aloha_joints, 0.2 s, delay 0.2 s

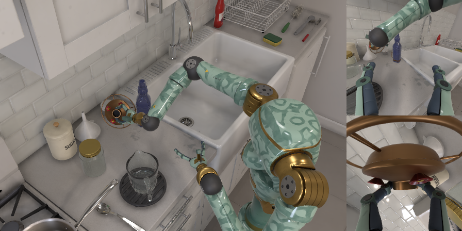R joints 97 54 -130 95 9 -75 -31, 503 -384 190, 70 -66 -27, 13 49 -86, 28, tips 0 -19 96, 0 19 96. L joints 22 20 -56 127 -134 33 -102, 261 -143 225, 21 -98 -7, -98 -21 0, 83, tips 0 50 96, 0 -49 97. Torso joints 525. Camera 439 616 1128, -11 -71 -70, -99 15 1
[0.377, 0.351, -0.986, 2.220, -2.339, 0.570, -1.789, 1.00, 0.000, 0.050, 0.096, 0.000, -0.049, 0.097, 1.698, 0.950, -2.262, 1.650, 0.164, -1.304, -0.541, 0.33, 0.000, -0.019, 0.096, 0.000, 0.019, 0.096, 0.525]

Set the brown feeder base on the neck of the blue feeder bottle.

[0.378, 0.354, -0.990, 2.218, -2.339, 0.564, -1.790, 1.00, 0.000, 0.050, 0.096, 0.000, -0.049, 0.097, 1.614, 0.944, -2.130, 1.680, 0.082, -1.553, -0.833, 0.16, 0.000, 0.010, 0.080, 0.000, -0.020, 0.069, 0.526]
